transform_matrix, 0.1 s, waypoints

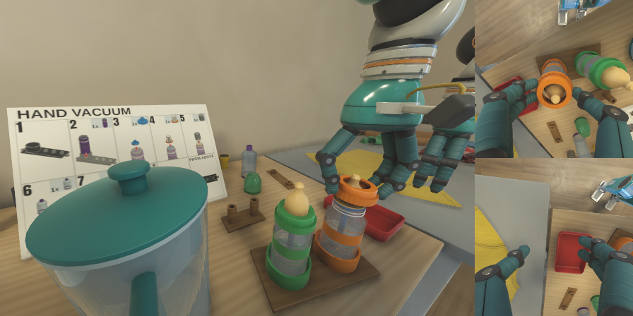R 456 -435 914, 0 0 -100, -53 85 0, 76, tips 0 -47 146, 12 46 146, -12 46 147. L 397 -212 938, 2 0 -100, 10 99 0, 50, tips 0 36 145, 12 -32 146, -12 -32 146. Base. Head -5 21. Camera 201 -9 1064, 93 -9 -35, -10 -100 0
right matrix: -0.846 -0.533 -0.003 0.456 -0.533 0.846 0.003 -0.435 0.001 0.004 -1.000 0.914; gripper: 0.076; thumb: 0.000 -0.047 0.146; index: 0.012 0.046 0.146; middle: -0.012 0.046 0.147
left matrix: -0.995 0.101 0.016 0.397 0.101 0.995 0.001 -0.212 -0.015 0.003 -1.000 0.938; gripper: 0.050; thumb: 0.000 0.036 0.145; index: 0.012 -0.032 0.146; middle: -0.012 -0.032 0.146
base: 0.000 0.000 0.000
head: -0.096 0.362

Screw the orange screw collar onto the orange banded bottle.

right matrix: -0.846 -0.533 -0.002 0.455 -0.533 0.846 0.003 -0.435 0.001 0.004 -1.000 0.914; index: 0.012 0.045 0.146
left matrix: -0.994 0.108 0.027 0.397 0.108 0.994 0.000 -0.211 -0.027 0.003 -1.000 0.931; gripper: 0.036; thumb: 0.000 0.014 0.140; index: 0.012 -0.014 0.142; middle: -0.012 -0.015 0.143
head: -0.087 0.359
